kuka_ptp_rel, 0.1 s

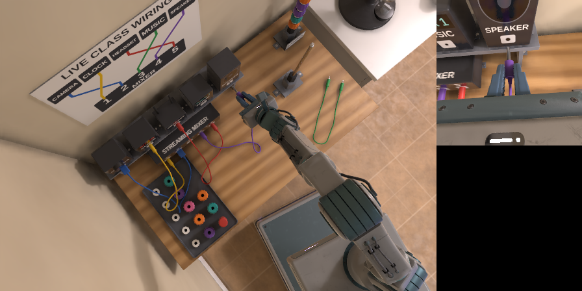R joints -26 42 -22 110 -25 -25 -148, 710 112 125, 78 16 -61, 21 -98 1, 13. Torso joints 485. Camera 456 333 1206, 13 -7 -99, -45 -89 0

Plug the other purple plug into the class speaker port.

PTP_REL {A1 0.11, A2 0.04, A3 0.07, A4 -0.18, A5 -0.12, A6 0.09, A7 0.07}
GRIP(0.0)
